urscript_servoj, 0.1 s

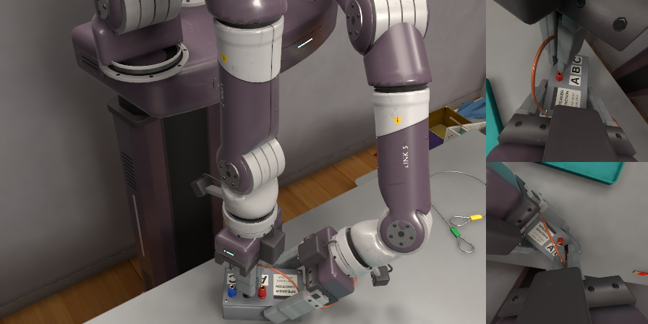R joints 9 19 61 97 -7 2 -15, 318 -232 892, 1 -1 -100, 21 -98 1, 7. L joints -34 94 -12 70 -123 -59 32, 336 -191 848, -54 -50 -67, -67 74 -1, 74. Torso joints 818. Camera 663 -593 1527, -54 55 -64, 71 71 0
servoj([0.1618, 0.3398, 1.0614, 1.6999, -0.1223, 0.0335, -0.2561]) # right
rq_move(236) # right
servoj([-0.5931, 1.6397, -0.2173, 1.2219, -2.1528, -1.0356, 0.5606]) # left
rq_move(55) # left
set_torso([0.818])

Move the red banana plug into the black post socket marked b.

servoj([0.1625, 0.3512, 1.0659, 1.6894, -0.1223, 0.0290, -0.2554]) # right
rq_move(255) # right
servoj([-0.5934, 1.6492, -0.2143, 1.2168, -2.1488, -1.0362, 0.5537]) # left
rq_move(82) # left
set_torso([0.817])
